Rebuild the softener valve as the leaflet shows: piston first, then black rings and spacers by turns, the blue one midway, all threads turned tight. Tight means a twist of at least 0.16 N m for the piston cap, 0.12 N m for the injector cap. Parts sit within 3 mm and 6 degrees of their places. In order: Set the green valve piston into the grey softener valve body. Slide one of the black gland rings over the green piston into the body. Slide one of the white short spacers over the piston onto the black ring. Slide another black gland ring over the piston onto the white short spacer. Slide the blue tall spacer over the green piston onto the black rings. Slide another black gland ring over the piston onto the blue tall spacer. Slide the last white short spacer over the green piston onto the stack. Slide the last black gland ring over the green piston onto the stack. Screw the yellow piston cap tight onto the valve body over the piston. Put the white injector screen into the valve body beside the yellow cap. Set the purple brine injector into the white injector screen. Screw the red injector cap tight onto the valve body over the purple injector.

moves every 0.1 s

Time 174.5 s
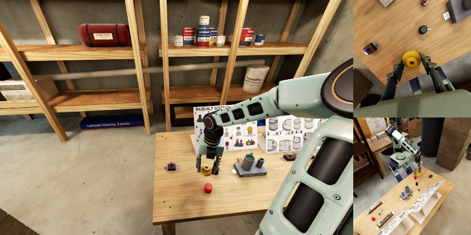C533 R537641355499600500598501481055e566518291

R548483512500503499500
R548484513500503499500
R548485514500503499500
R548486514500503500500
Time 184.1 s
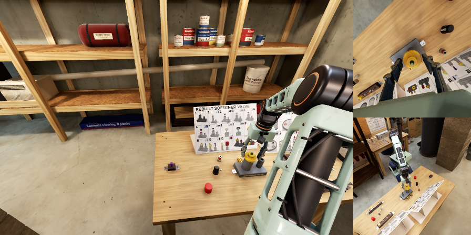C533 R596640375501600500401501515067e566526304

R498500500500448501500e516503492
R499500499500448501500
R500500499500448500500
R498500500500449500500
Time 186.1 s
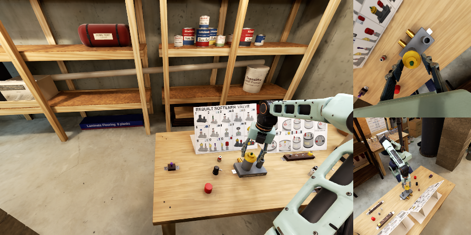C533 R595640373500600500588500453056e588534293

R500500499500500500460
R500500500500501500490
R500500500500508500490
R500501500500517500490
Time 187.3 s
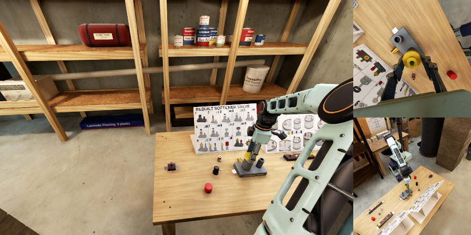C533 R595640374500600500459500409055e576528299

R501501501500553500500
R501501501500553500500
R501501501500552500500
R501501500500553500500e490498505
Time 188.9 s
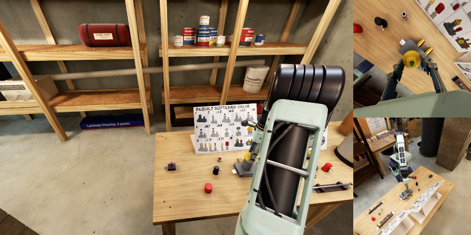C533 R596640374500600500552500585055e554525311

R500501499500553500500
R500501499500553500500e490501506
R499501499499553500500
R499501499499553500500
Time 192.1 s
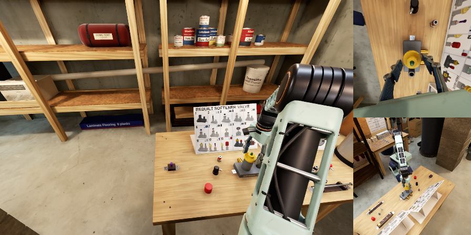C533 R596641374500600500453500588066e560525308

R499500501500448500500
R499500501500449500500
R499500501500448500500
R499500500500448500500
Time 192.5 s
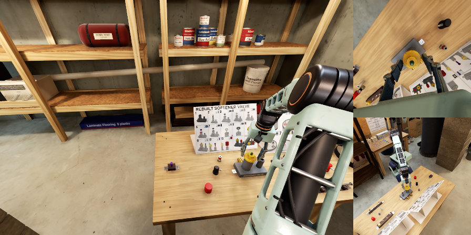C533 R596640375500600500404500528066e565525305

R499501499500447500500
R499501499500447500500
R499500500499448500500e515503493
R499500500500448500500
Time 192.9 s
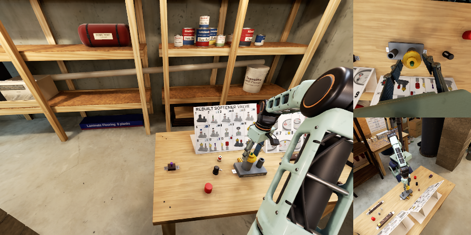C533 R595640374500600500413500450066e571527302

R499500500500449500500
R499500499500448500500
R499500499500447500500
R500500498500448500500
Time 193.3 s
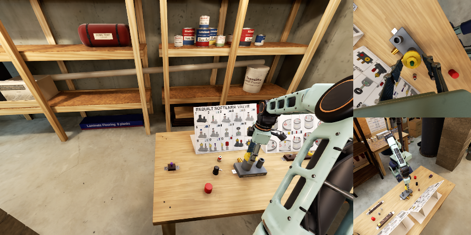C533 R595641374500600500475500403066e576528299

R500500498500448500500
R500501499500447500500
R501501499500448500500e517510492
R501500499499451500500
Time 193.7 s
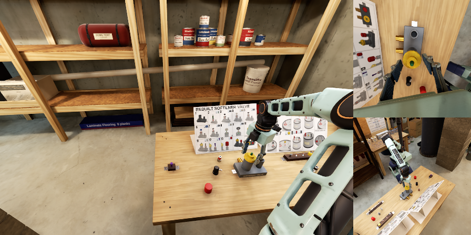C533 R595641373500600500552500415066e583531295

R501500499500462500500
R500500500500476500500
R500500500500489500500
hold
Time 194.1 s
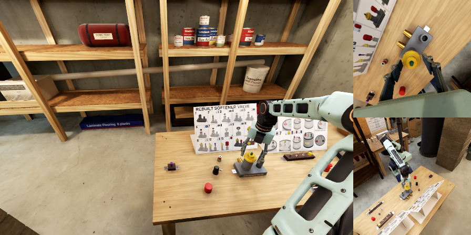C533 R595640373500600500582500442066e586533294

hold
R500500500500500500460
R500500500500500500460
R500500500500500500460
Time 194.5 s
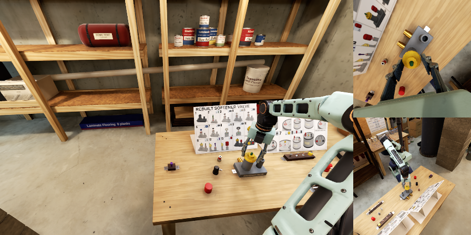C533 R595640373500600500582500443056e586533294

R500500500500500500460
R500500500500500500490
R500500500500501500490
R500500500500500500490
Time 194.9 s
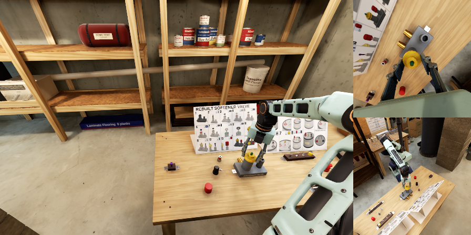C533 R595640373500600500582500442055e586533294

R500500500500500500500
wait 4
R500500500500508500500
R500501500500518500500
R500501500500532500500
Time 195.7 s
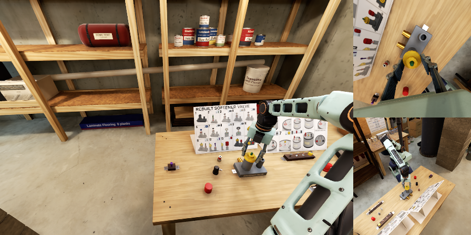C533 R595640373500600500574500432055e585532295

R499501500500545500500
R500501501500551500500
R500501501500552500500
R500501501500551500500
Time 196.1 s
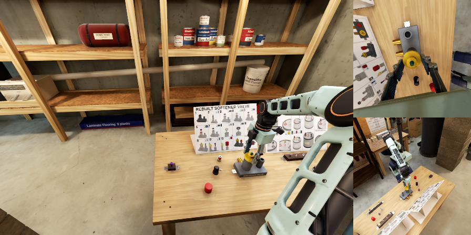C533 R595640374500600500509500400055e579529298

R500501501500553500500e489495506
R500501501500552500500
R501501501500552500500
R501501501500553500500
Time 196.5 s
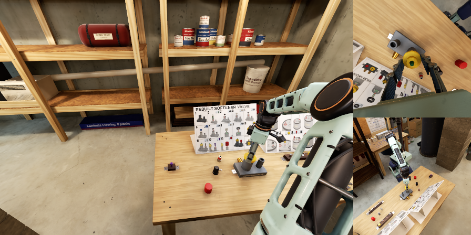C533 R595641374500600500435500424055e573527301

R501501501500552500500
R501501500500552500500
R501501500500552500500
R501501500500552500500
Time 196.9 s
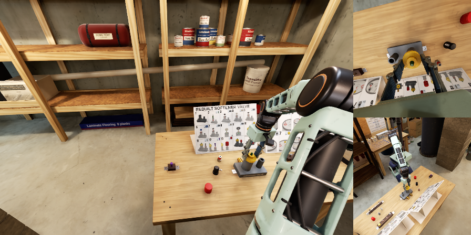C533 R595641375500600500400500494055e567526304

R501501500500552500500
R501501500500552500500
R501501499500552500500e491500505
R501501499500553500500
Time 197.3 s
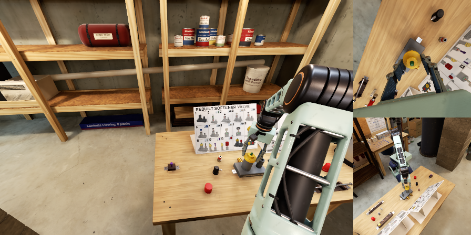C533 R596641374500600500426500567055e562525307

R501501499500551500500
R501501499499552500500
R501501499500552500500
R501501499500553500500
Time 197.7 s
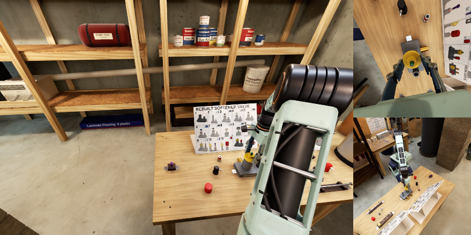C533 R596641374500600500496500600055e557525309

R500501499499552500500
R500500499500551499500
R500500499500552499500
R500500499499553500500e490501506
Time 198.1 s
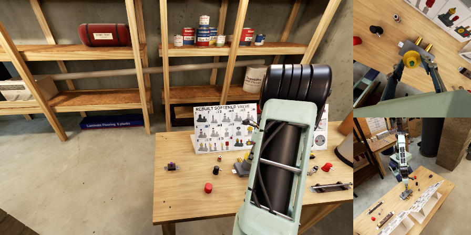C533 R596641374500600500568500573055e551525312

R500500499500552500500
R499500499500552500500
R499500500499549500500
R500500500499538500500
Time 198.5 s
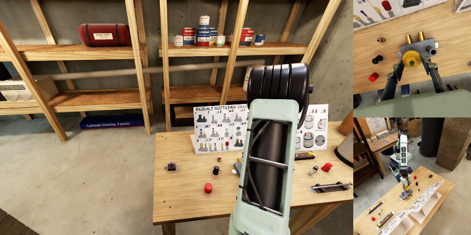C533 R595641373500600500600500504055e546526315

R500500500500525500500
R500500500500520500500
R500500500500519500500
R500500500500519500500
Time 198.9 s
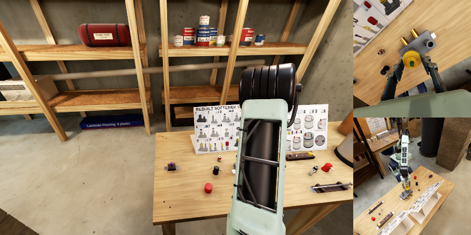C533 R595641373500600500596500471056e544527317

R500500500500518500500
R500500500500512500500
hold
R500500500500502500500
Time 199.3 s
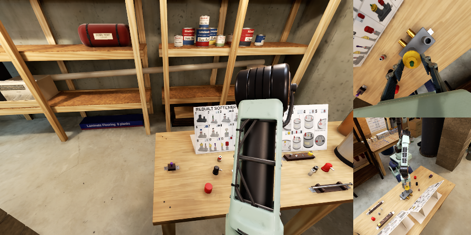C533 R595641374500600500590500456056e542528318

hold
R500500500500502500511
hold
R500499499
